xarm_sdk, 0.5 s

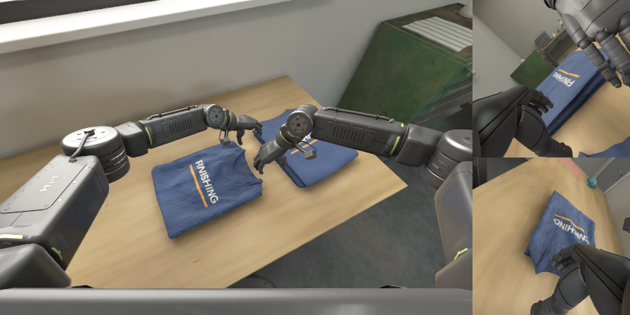R 473 -118 885, 6 -22 -97, -16 96 -23, 63, tips 12 1 104, 18 77 105, 3 77 105, -10 78 102, -24 79 90. L 604 -51 881, 10 -22 -97, -39 89 -24, 64, tips 13 -1 105, 18 -77 105, 3 -77 106, -11 -78 102, -22 -77 91. Base. Head 0 54. Camera 127 -1 1429, 58 0 -82, 0 -100 0
right.set_servo_cartesian([473.2, -117.7, 884.7, -166.6, 1.2, -170.0])
right.set_gripper_position(668)
right.move_thumb(12.4, 1.3, 104.3)
right.move_index(17.7, 77.1, 105.5)
right.move_middle(3.0, 77.4, 105.0)
right.move_ring(-10.5, 77.8, 102.0)
right.move_little(-23.7, 78.5, 90.1)
left.set_servo_cartesian([603.7, -50.5, 881.4, -166.3, 0.0, -156.0])
left.set_gripper_position(673)
left.move_thumb(12.8, -0.9, 104.7)
left.move_index(17.7, -77.1, 105.3)
left.move_middle(3.4, -77.5, 105.6)
left.move_ring(-10.6, -77.6, 102.3)
left.move_little(-22.4, -76.8, 91.0)
base.move(0.0, 0.0, 0.0)
head.move(0.1, 54.4)

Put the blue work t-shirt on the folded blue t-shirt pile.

right.set_servo_cartesian([460.1, -108.6, 897.9, -169.9, 2.0, -193.7])
right.set_gripper_position(671)
right.move_thumb(12.5, 1.1, 104.3)
right.move_index(17.7, 77.3, 105.5)
right.move_middle(3.1, 77.6, 105.0)
right.move_ring(-10.4, 78.0, 101.9)
right.move_little(-23.6, 78.6, 90.0)
left.set_servo_cartesian([605.2, -31.5, 892.7, -168.7, 0.0, -156.9])
left.set_gripper_position(675)
left.move_thumb(12.9, -0.7, 104.6)
left.move_index(17.7, -77.3, 105.3)
left.move_middle(3.5, -77.7, 105.6)
left.move_ring(-10.6, -77.8, 102.3)
left.move_little(-22.9, -79.3, 89.9)
base.move(0.1, 0.0, 0.0)
